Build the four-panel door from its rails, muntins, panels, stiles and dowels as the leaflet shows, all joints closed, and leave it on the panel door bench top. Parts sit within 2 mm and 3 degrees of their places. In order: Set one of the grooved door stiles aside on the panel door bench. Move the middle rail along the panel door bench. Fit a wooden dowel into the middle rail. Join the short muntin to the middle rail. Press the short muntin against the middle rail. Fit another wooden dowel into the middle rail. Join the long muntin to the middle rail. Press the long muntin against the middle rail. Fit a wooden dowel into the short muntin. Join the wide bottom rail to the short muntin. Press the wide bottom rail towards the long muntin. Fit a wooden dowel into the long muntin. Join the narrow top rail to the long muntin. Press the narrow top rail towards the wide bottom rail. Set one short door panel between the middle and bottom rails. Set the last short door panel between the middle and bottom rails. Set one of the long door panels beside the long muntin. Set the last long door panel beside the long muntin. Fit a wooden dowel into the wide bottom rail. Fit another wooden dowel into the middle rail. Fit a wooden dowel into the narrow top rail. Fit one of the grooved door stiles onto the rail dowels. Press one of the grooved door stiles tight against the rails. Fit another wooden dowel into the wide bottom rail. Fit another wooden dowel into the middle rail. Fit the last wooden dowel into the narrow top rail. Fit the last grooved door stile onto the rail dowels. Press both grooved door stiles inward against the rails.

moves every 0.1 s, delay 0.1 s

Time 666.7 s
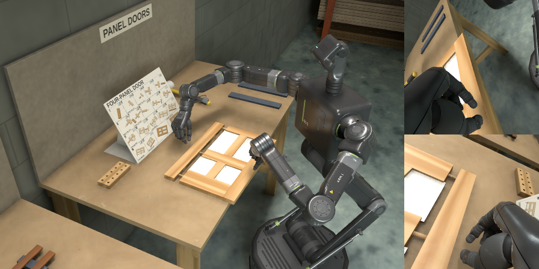C534 R487761619522597488446502416004t515533625i516560626m506544574r490540566l478539560e544712700 L562760574477597511460501408004t515466624i515439626m507457574r490460566l478461559e605745495

R502500500498494500500 L509502503499507501500
L504500500500503500500
L501499499
hold
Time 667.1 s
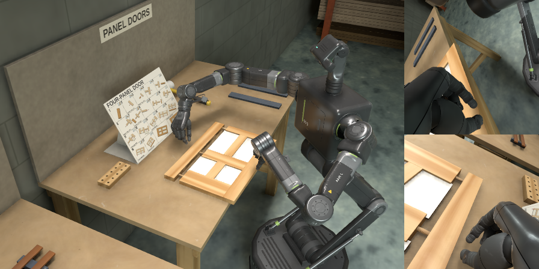C534 R487761620523597487452500412004t515533625i516560626m506544574r490540566l478539560e544714699 L565761575477597512452500412004t515466624i515439626m507457574r490460566l478461559e604746496

hold
R502504499 L501504499
R502510499e499500499 L500510499
R503515499 L500515499
R502515498 L500517499
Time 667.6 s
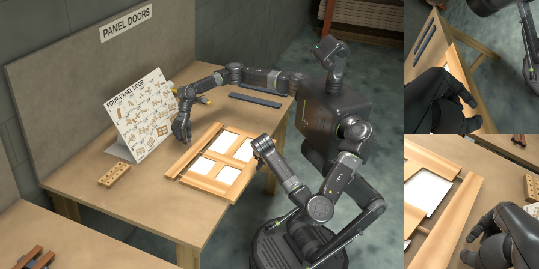C534 R487764620523597488452500412004t515533625i516560626m506544574r490540566l478539560e544714699 L564763575478597512452500412004t515466624i515439626m507457574r490460566l478461559e605747496

R503515499501499500500 L501515499
R502511499 L500511500
R505505497 L497505502
R508501495 L494501503
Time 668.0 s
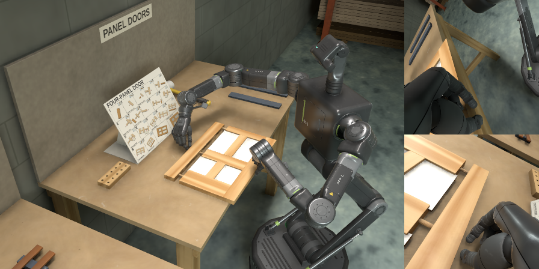C534 R488769619523597488453501412004t515533625i516560626m506544574r490540566l478539560e544716698 L564769575478597512452500412004t515466624i515439626m507457574r490460566l478461559e607750496

R507499496 L496499503
R507499497 L495499503
R521499488 L480499511
R535499480t502500500 L465499519t498500500i499499500
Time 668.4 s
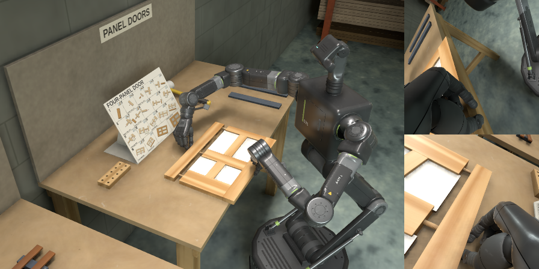C534 R489770618523597488452501412004t514534625i515560626m506544574r490540566l478539560e544716699 L563770576478597512452500412003t517467624i516440626m507457574r490460566l478461559e606750497

R535499479 L466499518t496500500i499498500
R500499500500500500500i502491498 L500499500500500500500t493499500
R499499501500499500500t508496501i503486497 L500499500t490500500i496497501
Rt508496501i502486497 Lt490501500i496497501
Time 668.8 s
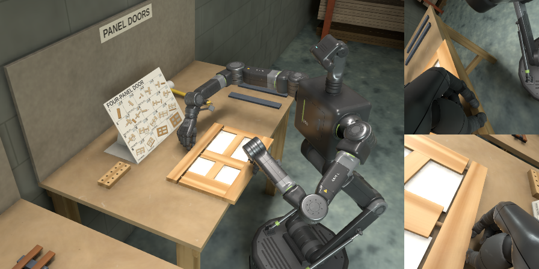C534 R492770617519598489448500414006t510536624i514569627m506544574r490540566l478539560e545715702 L561770578482598511450501413002t521466624i519441625m507457574r490460566l478461559e602749500

Ri500496499 Lt491501499i498499500
hold
Li499499500
R504498498t506498500 Lt491500499
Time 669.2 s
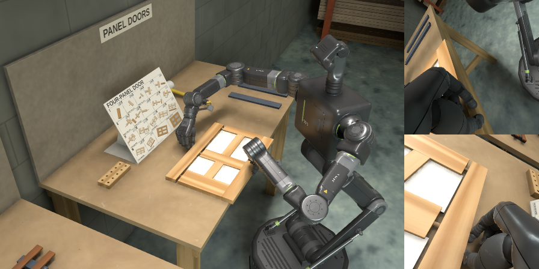C534 R491770618518598489449500414004t513533624i515560625m506544574r490540566l478539560e546716702 L561770578483598511450501413003t517467624i516440625m507457574r490460566l478461559e602749500

R501498500 L502498499
R496497502t507498501 L507497496
R495494504499499499500t506498501 L510493497501499502500t491500500
R497490506499497498500t500503499i500498499r500500499l501500499 L510490501501498503500i500501500
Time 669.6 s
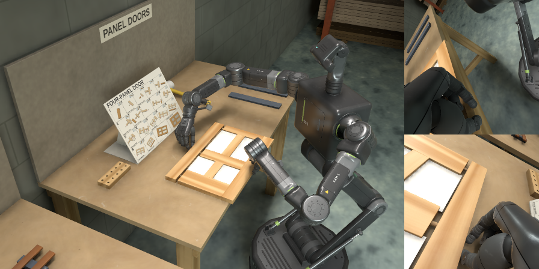C534 R490769619519598489449500414004t518532624i516558625m506544574r490540566l478539560e545716702 L563770577482598511451501413004t511466624i515439626m507457574r490460566l478461559e603749499

R503489513499496497500t497502500i500502501r500499500l501500500 L512489511501498503500t503500501
R509489522499496497500r500499500 L516490521501498503500t506500501
R516493533499497498500i499503501r500500501 L521493533501498503500t507500500
R522496541t499500500r500501500 L525496543
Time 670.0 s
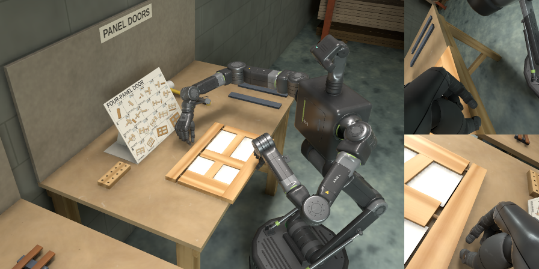C534 R491766626523597488454500411003t516533625i516559625m506544574r490540566l479539559e547716704 L567766583477597512453500412004t512467625i516440626m507457574r490460566l478461559e603750499

R524498545 L527498547
R525499547 L527498548
R525499546 L527499548
R526499546 L527499548
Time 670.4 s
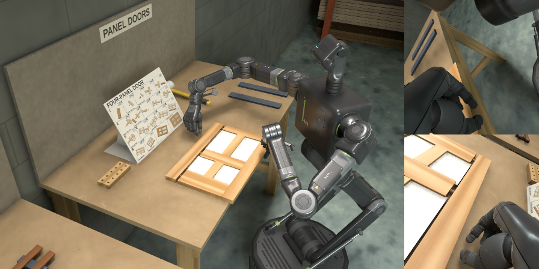C534 R502765647523597488454500411003t515533624i516560625m506544574r490540566l479539560e562714720 L579765605476596511454499411003t515467624i516440626m507457574r490460566l478461559e594753514

R525499544 L526499546
R524500542 L526499545
R521503534 L521503538
R518507524 L514506530
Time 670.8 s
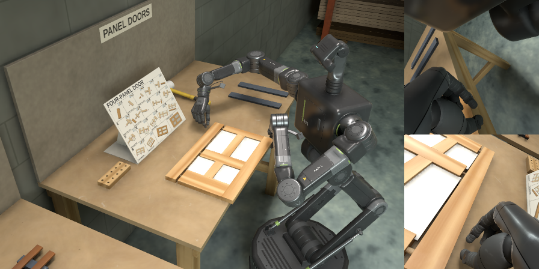C534 R511766664523597488454500411003t515533624i516560625m506544574r490540566l479539560e575710729 L588766624476596511454499411004t515467624i516440626m507457574r490460566l478461559e587755530

R512509513 L505509518
R508509503 L500510509
R507506497 L496507503
R508502495 L493502503
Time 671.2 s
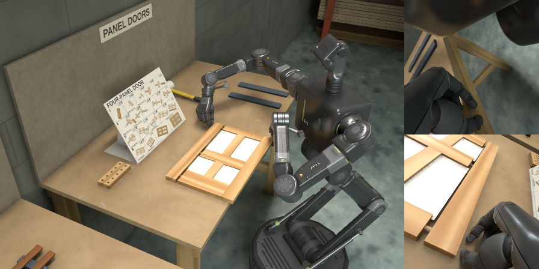C534 R515770667523596488454500411003t515533624i516560625m506544574r490540566l479539560e579709731 L589770629476596512454499411004t515467624i516440626m507457574r490460566l478461559e588757534

R506499496 L493499503
R505499497 L494499502
R517500490 L482499508t498499500i499498500e491489503
R535499480 L465499517t497499500e479471505
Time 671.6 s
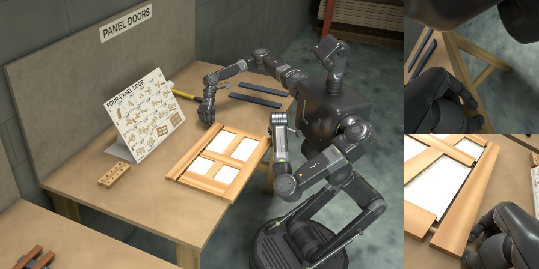C534 R516769667521597488453500412004t513534624i515562626m506544574r490540566l479539560e581708732 L588770631478597512453500412003t519468624i517443625m507457574r490460566l478461559e586755536

R539500477499498497500t503499500 L460498517t495498500i498496501e479469505
R501499499500500500500i502492499 L501499499500500500500t491498500i495494501e500500501
R498502502501498499500i505473497 L505500495500499501500t488503501e505509500
R498500504501497501500t500500501i505465495 L503502496t486509502i495506498
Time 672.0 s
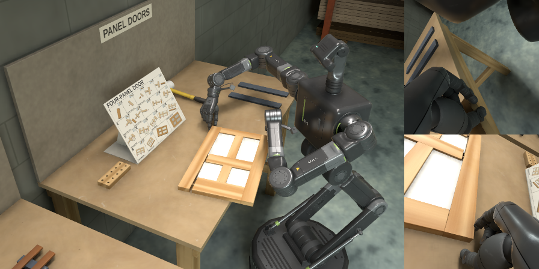C534 R517769667518598488448499414010t516533624i514573628m506544574r490540566l479539560e584707733 L587769632481598511451500413000t519461624i516435626m507457574r490460566l478461559e582750536

Rt499500500i502487496 Lt493505501i500503500
Ri502487496 Lt490506501
Ri502489497 Lt488507501i500502500
Rt500497500i502492497 Lt487509500i500500499
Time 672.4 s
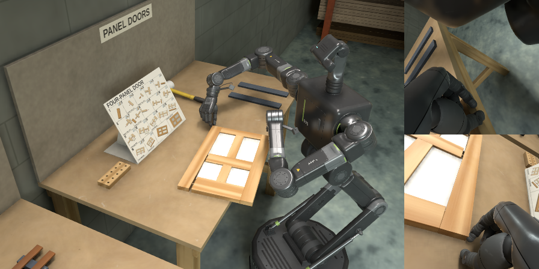C534 R517769667517598489450499413004t515533624i515562625m506544574r490540566l479539560e584707733 L587769632481598510451500413000t520462624i515439626m507457574r490460566l478461559e583751536

R500499499499498498500t500493500i501497498 L497500497501499502500t486516500i499494500
R498498499499497496500i501499498 L498499494502499503500t485519500i499493500
R495494499499496496500i501500499 L499494491502498503500t485520500
R494488499499496496500i501500499 L500487490502498503500t487517500
